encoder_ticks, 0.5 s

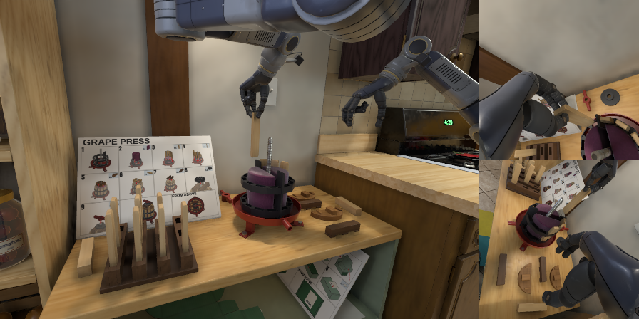R joints 67 58 -55 116 86 -98 -22, 387 -210 343, 0 0 -100, 50 87 0, 69, tips 15 4 124, 24 89 126, 6 88 125, -10 40 66, -21 39 59. L joints 24 96 -86 91 59 -88 82, 559 79 355, 0 0 -100, -97 -26 0, 7, tips 15 -36 124, 23 -58 125, 6 -57 125, -11 -43 56, -22 -42 51. Torso joints 655. Base. Camera -131 421 383, 90 -38 -23, -38 -92 4
2805,2703,1421,3370,3025,930,1801,69,15,4,124,24,89,126,6,88,125,-10,40,66,-21,39,59,2318,3140,1069,3079,2724,1042,2976,7,15,-36,124,23,-58,125,6,-57,125,-11,-43,56,-22,-42,51,655,0,0,2048

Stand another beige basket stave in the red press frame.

2805,2702,1421,3370,3025,930,1800,69,15,4,124,24,89,126,6,89,125,-10,40,66,-21,39,60,2332,3093,1027,3107,2651,1083,3005,0,17,-52,118,22,-49,122,6,-50,121,-11,-43,56,-22,-42,51,655,0,0,2048
